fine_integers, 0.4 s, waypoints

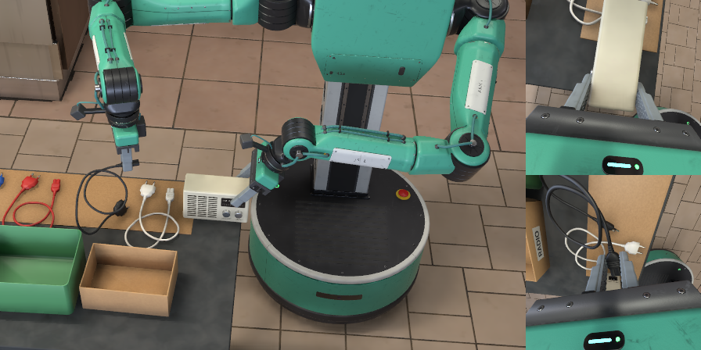R 498 -558 153, 1 -1 -100, -95 -32 0, 19. L 489 -311 76, 0 -59 -80, -100 0 0, 60. Camera 1737 -258 1336, -72 0 -69, -5 100 5
49848,-55810,15268,25476,-18318,211,1905,48872,-31090,7637,18617,-18518,6115,5991

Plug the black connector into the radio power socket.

48393,-50060,7322,22257,-21972,227,0,48861,-31095,7631,18594,-18511,6135,4965
